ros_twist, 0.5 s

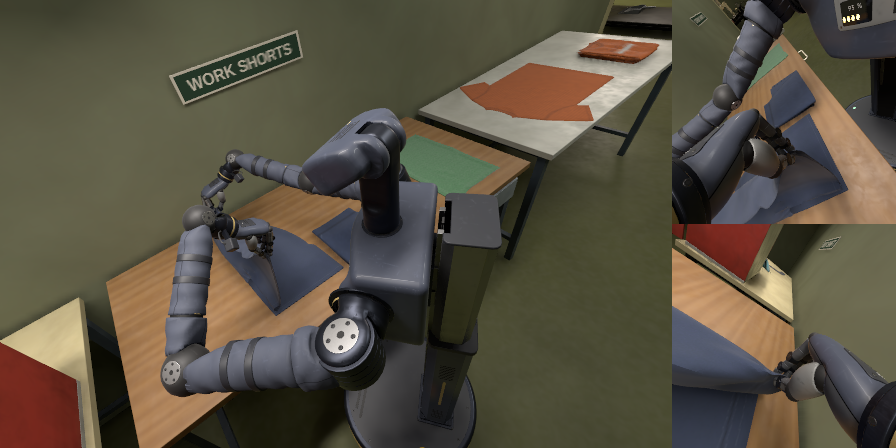R 757 -261 288, 16 21 -96, 67 69 26, 0, tips 16 36 124, 22 51 126, 4 51 126, -12 47 122, -28 49 110. L 393 -36 381, 0 -1 -100, 54 84 0, 0, tips 15 -35 125, 22 -48 125, 5 -48 125, -13 -47 122, -28 -49 109. Base. Camera -51 432 1013, 30 -66 -69, -95 -27 -16

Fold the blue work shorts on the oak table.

right_twist: {linear: {x: -0.031, y: -0.044, z: -0.022}, angular: {x: 0.04, y: -0.03, z: 0.00}}
right_gripper: {position: 0.000}
right_thumb: {thumb_x: 0.000, thumb_y: 0.000, thumb_z: 0.000}
right_index: {index_x: 0.000, index_y: 0.000, index_z: 0.000}
right_middle: {middle_x: 0.000, middle_y: 0.000, middle_z: 0.000}
right_ring: {ring_x: 0.000, ring_y: 0.000, ring_z: 0.000}
right_little: {little_x: 0.000, little_y: 0.000, little_z: 0.000}
left_twist: {linear: {x: -0.051, y: -0.072, z: -0.035}, angular: {x: 0.01, y: -0.01, z: 0.00}}
left_gripper: {position: 0.000}
left_thumb: {thumb_x: 0.000, thumb_y: 0.000, thumb_z: 0.000}
left_index: {index_x: 0.000, index_y: 0.000, index_z: 0.000}
left_middle: {middle_x: 0.000, middle_y: 0.000, middle_z: 0.000}
left_ring: {ring_x: 0.000, ring_y: 0.000, ring_z: 0.000}
left_little: {little_x: 0.000, little_y: 0.000, little_z: 0.000}
cmd_vel: {linear: {x: 0.000, y: 0.000}, angular: {z: 0.000}}
